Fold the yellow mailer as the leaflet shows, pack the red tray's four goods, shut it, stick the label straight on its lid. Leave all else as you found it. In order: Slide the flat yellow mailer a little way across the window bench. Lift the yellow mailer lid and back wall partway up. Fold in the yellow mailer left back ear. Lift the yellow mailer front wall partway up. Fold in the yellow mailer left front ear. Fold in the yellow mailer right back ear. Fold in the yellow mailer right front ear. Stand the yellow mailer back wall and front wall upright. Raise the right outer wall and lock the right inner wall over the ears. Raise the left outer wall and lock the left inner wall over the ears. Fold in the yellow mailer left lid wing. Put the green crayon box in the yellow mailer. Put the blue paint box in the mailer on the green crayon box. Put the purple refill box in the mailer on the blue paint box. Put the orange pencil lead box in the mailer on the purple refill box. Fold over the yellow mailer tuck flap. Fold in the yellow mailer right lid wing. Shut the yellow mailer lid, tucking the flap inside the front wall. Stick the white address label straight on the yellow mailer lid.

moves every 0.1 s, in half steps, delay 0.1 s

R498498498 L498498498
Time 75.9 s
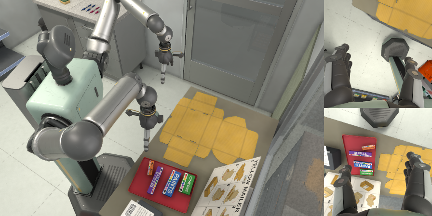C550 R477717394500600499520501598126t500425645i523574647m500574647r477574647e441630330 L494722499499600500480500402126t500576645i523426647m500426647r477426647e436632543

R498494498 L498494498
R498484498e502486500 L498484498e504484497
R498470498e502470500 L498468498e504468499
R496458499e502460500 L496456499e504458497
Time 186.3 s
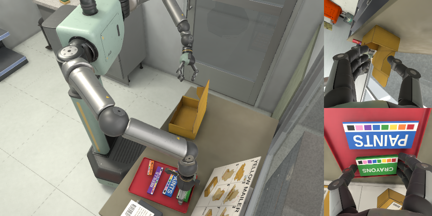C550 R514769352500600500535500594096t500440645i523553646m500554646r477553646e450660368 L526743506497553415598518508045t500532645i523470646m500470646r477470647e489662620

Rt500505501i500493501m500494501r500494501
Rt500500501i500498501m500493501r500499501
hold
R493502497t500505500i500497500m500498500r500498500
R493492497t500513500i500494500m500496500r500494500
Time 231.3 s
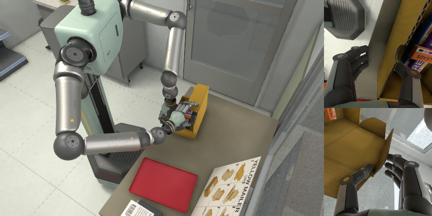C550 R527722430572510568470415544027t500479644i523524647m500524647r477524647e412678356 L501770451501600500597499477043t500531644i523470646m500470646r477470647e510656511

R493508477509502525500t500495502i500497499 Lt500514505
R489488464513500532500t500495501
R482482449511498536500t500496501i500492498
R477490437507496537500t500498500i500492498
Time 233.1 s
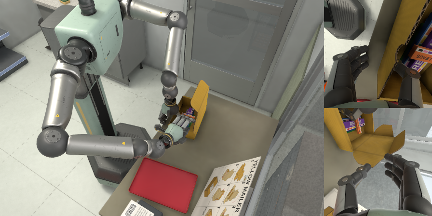C550 R518723409560534573508408537032t500474645i523524646m500524647r477524647e403667354 L501770451501600500597499477043t500531644i523470646m500470646r477470647e510655511

R505546474483490469500t500491500i500509500m500509500r500509500 Lt500514503
R505544474483490469500t500489500i500511500m500511500r500511500
R505544474483490467500t500488500i500512500m500512500r500512500
R507540476483490469500t500488500i500512500m500512500r500512500 Lt500514503
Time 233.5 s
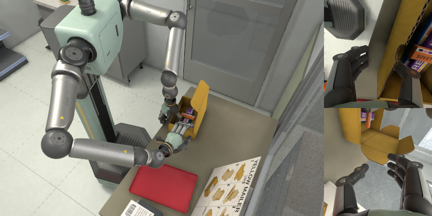C550 R519732404561529573485413547048t500466645i523532647m500532647r477532647e405671354 L501770451501600500597499477043t500531644i523470646m500470646r477470647e510655511

R516532476483492469500t500490500i500509500m500509499r500509499e530518506
R527522480483492469500
R537514482483490469500
R544508485483490469500m500501500r500501500
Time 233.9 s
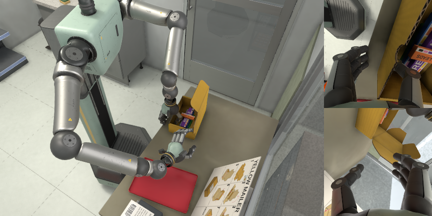C550 R522739399562523575460427555071t500455645i523544647m500544646r477544646e411676356 L501770451501600500597499477043t500531644i523470646m500470646r477470647e510655511

R548502486483492469500
R546502487483492469500
R544502493483492469500
R540500504483490469500
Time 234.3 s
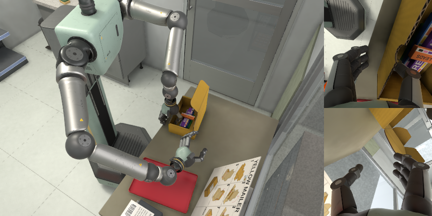C550 R532740395561517577440447560074t500454645i523545647m500545646r477545646e421681359 L501770451501600500597499477043t500530644i523470646m500470646r477470647e510655511

R531500520483490469500
R523498532483492469500 Lt500513503
R517498542483492469500
R515496544484492471500
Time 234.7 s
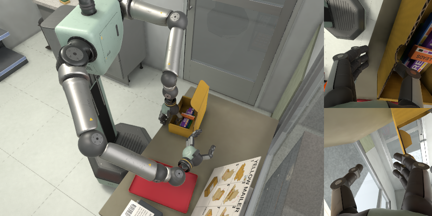C550 R539739399559512580425471560074t500454645i523545647m500545646r477545646e429685363 L501770451501600500597499477043t500530644i523470646m500470646r477470647e510655511

R510498529491494484500
R504500511497498495500
R500500502i500501500
hold
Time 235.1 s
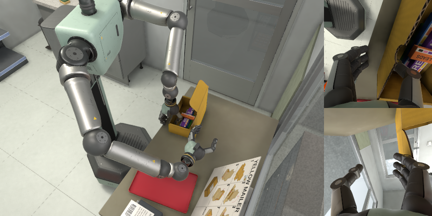C550 R541739405557510581420487558074t500454645i523544647m500545646r477545646e432686364 L501770451501600500597499477043t500530644i523470646m500470646r477470647e510655511

R496502501t500502500i500499500m500498500r500498500 Lt500514504
R473502506t500505500i500495500m500495500r500495500
R447504513500496500500t500505500m500495500r500495500
R442504526500492500500t500505500i500495500m500495500r500495500
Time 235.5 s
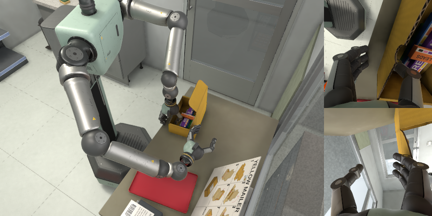C550 R538739406557510581420486558071t500455645i523542647m500543646r477543646e430685363 L501770451501600500597499477043t500530644i523470646m500470646r477470647e510655511

R449504541500490502500t500505500i500495500m500495500r500495500
R467502558500488502500t500505500i500495500m500495500r500495500
R485502566500490500500t500505500i500495500m500495500r500495500
R500502563500494500500t500505500i500495500m500495500r500495500 Lt500514504
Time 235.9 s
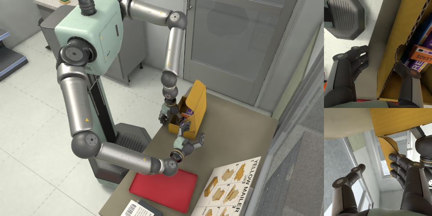C550 R527740414551510585416486553058t500461645i523532646m500536646r477537646e424682360 L501770451501600500597499477043t500530644i523470646m500470646r477470647e510655511

R511502555500496500500t500505500i500495500m500496501r500496501e524500507
R517502544t500505500i500495500m500496500r500496501
R518498531t500505500i500495500m500495500r500496501
R514498520t500505500i500495500m500495500r500496500
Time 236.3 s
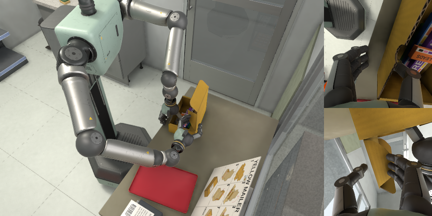C550 R528740425548510587414486549047t500466645i523527646m500531647r477530646e428682362 L501770451501600500597499477043t500530644i523470646m500470646r477470647e510656511

R509498513t500505500i500495500m500495500r500499500
R506500509t500505500i500495500m500495500r500501500
R506500509t500505500i500495500m500495500
R506500509t500505500i500495500m500495500 Lt500514504
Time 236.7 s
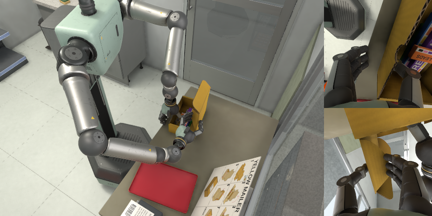C550 R529739428548510587414487549036t500471645i523521646m500525646r477527646e430683362 L501770451501600500597499477043t500530644i523470646m500470646r477470647e510656511

R506498509t500499500i500495500m500499500
R505498507t500499500i500495500m500501500 Lt500514505
R504498507t500506498i500498499m500497499r500498500
R503500505
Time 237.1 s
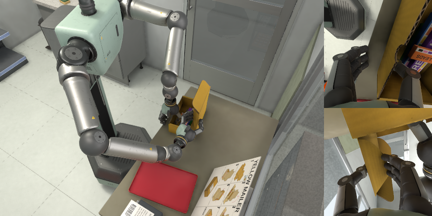C550 R530739430548510587414486549032t500472645i523516647m500522647r477528646e430682363 L501770451501600500597499477043t500530644i523470646m500470646r477470647e510655511

R503500505r500498500
Rt500505499i500497499r500498500 Lt500514503
Rt500505499m500497499
Rt500506499m500496499r500497499
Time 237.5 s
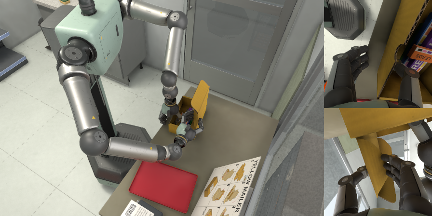C550 R530739431549510587414487550027t500476644i523515646m500521646r477526646e431683363 L501770451501600500597499477043t500530645i523470646m500470646r477470647e510655511

Rt500507499i500497499m500495499
Rt500507498i500497499m500495499r500496499
Rt500507498i500497499m500495499r500496499
Rt500508498i500497499m500494499r500495499 Lt500514503
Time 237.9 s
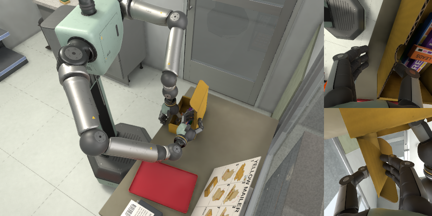C550 R530739431549510587414487550022t500479644i523513645m500518646r477525646e431683363 L501770451501600500597499477043t500530645i523470646m500470646r477470647e510655511

Rt500508498i500497500
Rt500509498i500497500m500494499r500495500 Lt500515502
Rt500509497i500496499m500494498r500494499
Rt500510497i500496499m500493498r500493499
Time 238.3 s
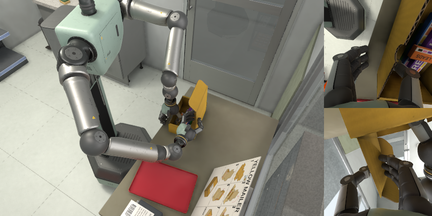C550 R530739431549510587414487550016t500482643i523510645m500516646r477522646e431683363 L501770451501600500597499477043t500530644i523470646m500470646r477470647e510655511

Rt500510497i500496499m500493498r500493498
Rt500510497i500496499m500493498r500493498
Rt500511496i500496499m500494498r500493498
Rt500511496i500496499m500494498r500493498 Lt500514504
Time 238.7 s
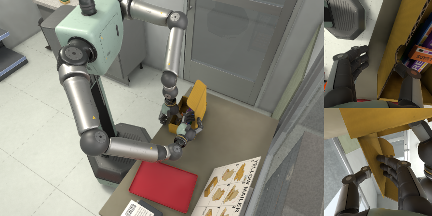C550 R530739431549510587414487550007t500486642i523505644m500511645r477518645e431683363 L501770451501600500597499477043t500530644i523470646m500470646r477470647e510656511

Rt500511496i500496499m500494498r500492498
Rt500509497i500498499m500495498r500494498 L497524505
Rt500503499i500499500m500499500r500498500 L499496504
Rt500500499i500501500m500501500r500501500 L503462505e506472511
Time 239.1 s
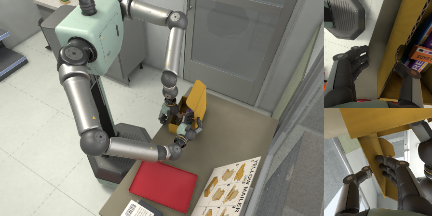C550 R530739431549510587414487550005t500487643i523503643m500510644r477517645e431683363 L500770451500600500597500477045t500532645i523470646m500470646r477470647e510655511

L505430503t500505501e505450513
Rt500501500m500499500 L501412506t500494499
Rt500501500r500499500 L498412509496502503500t500491498
L502410510490504502500t500492498
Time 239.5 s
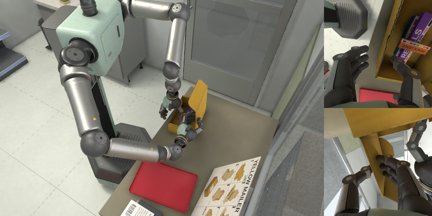C550 R531739430549510587414486550008t500486643i523505644m500511645r477517645e430682362 L502755451497600500597503477052t500539647i523470646m500470646r477470647e511646514

Rt500503499i500498499m500499499r500498500 L505406513484508501500
Rm500498499 L505402515478510500500t500497499
Rt500504498 L504404518476510501500e511448584
Ri500498499 L502402518476510501500
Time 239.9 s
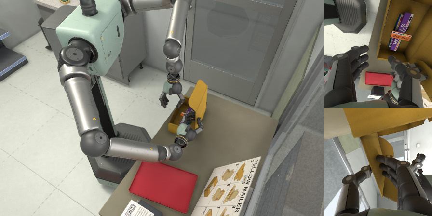C550 R531739431549510587414486550008t500485643i523505644m500511645r477516645e430682362 L503734453496599486596500471046t500533645i523470646m500470646r477470647e514634528

Rt500504498i500497499m500498499 L501402516476510501500
Rt500504498 L505404513478510502500
Rt500504498r500499499 L518416507482508502500
Rt500504498 L532434496488506500500
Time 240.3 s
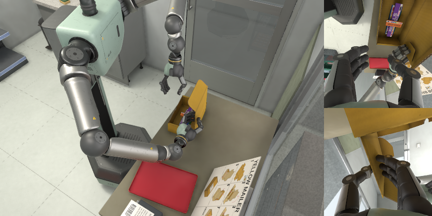C550 R530739431549510587414486550006t500486642i523504643m500510644r477516645e430682362 L504713455494595470593495464045t500533645i523470646m500470646r477470647e515625548

Ri500497499 L548450484494504501500e492480502
Rt500504499 L560464476499502504500
L565480471504502507500
Rt500505499 L566494472506504509500
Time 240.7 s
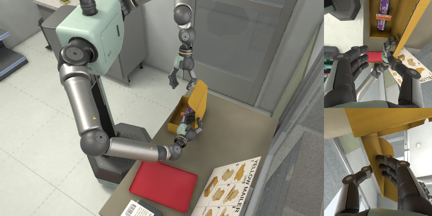C550 R531739431549510587414486550006t500487642i523504644m500510644r477516645e430682362 L516703451491594467592496462045t500533645i523470646m500470646r477470647e513620550

L566500474504504511500
L564502475504504511500
Ri500496498m500498499r500500501 L560504476504504511500
Rt500504498 L553508477504504509500
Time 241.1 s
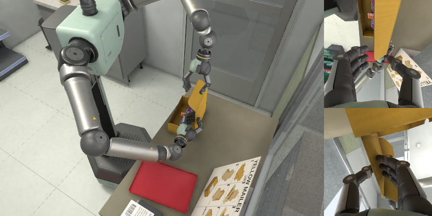C550 R531739431549510587414486550005t500487643i523504644m500510644r477516645e430682362 L530703445481594471591506459045t500533645i523470646m500470646r477470647e512622537

Rr500499500 L536520487
L517530494500500502500
L505522503500500500500
hold
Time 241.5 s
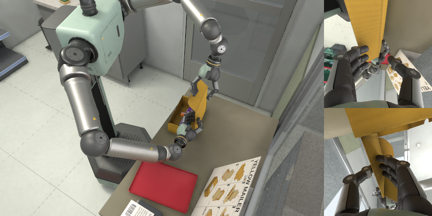C550 R531739430549510587414486550005t500487642i523504644m500510644r477516645e430682362 L537708441476593473590511457045t500533645i523470646m500470646r477470647e511626526

Ri500496498
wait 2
Ri500495498 L498500502
R496496503t500505497
R495494505
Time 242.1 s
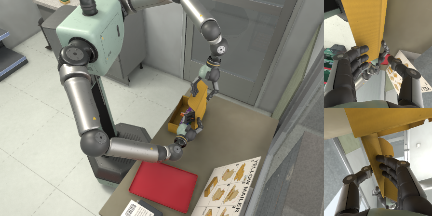C550 R531739431549510587414486550005t500487642i523504643m500510644r477516645e430682362 L537708442477593473590510457045t500533645i523470646m500470646r477470647e511626526

hold
Rm500498499
Rt500505498r500499499
hold
L495500505t500498500i500502500m500502500r500503500
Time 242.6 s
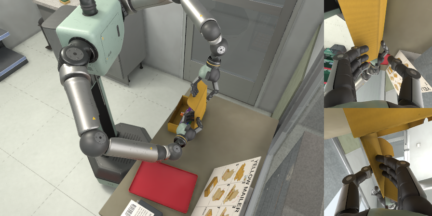C550 R530739431549510587414486550005t500487642i523503643m500510644r477516645e430682362 L537708442477593473590510457045t500533645i523470646m500470646r477470647e511626526

Rm500498500 L485510507500502500500i500501500m500501500r500501500
L478520511502504500500t500489498i500505499m500505499r500506499
L478526511505502497500t500498500i500501500m500502500r500502500
L481528508507500496500t500495499i500502500m500503500r500503500
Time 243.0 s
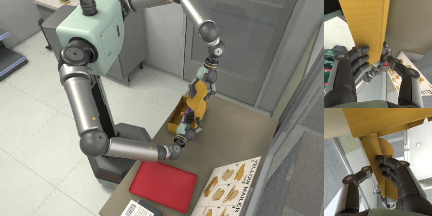C550 R530739431549510587414486550005t500487642i523503643m500510645r477516645e430682362 L535711443477594475589510456037t500528644i523473646m500472646r477473646e512627527

Ri500496498r500498500 L485534505509500496500t500502501i500499502m500500501r500499501
L491532504509500496500i500499501r500499500
Rt500506498 L495518503i500499501
Ri500497498 Li500499501
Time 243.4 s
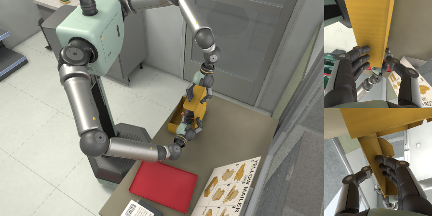C550 R530739431548510587414486550005t500487642i523503643m500510645r477517645e430682362 L532718443479596481589511457037t500528645i523474646m500473647r477473647e511629524

Rr500497499
Rm500497499r500496499
R496498501t500503499i500500499m500500499r500498500 L498502502
R489500496497500495500t500499499i500504499m500504499r500502500
